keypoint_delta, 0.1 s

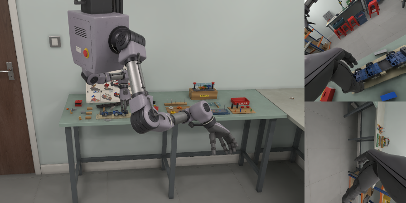R 337 742 1170, 18 76 -62, 75 30 59, 96, tips 15 -12 123, 26 105 124, 5 106 125, -16 106 122, -40 102 103. L -192 869 1927, -5 100 8, -25 -9 97, 57, tips 15 -11 124, 24 -83 126, 5 -83 125, -11 -40 66, -27 -38 59. Base. Camera 934, 1 39 92, 100 -2 0

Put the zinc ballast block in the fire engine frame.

R499500500 L480485509475502488521500498t500500500i500500500m500500500r500500500l500500500 B500500500
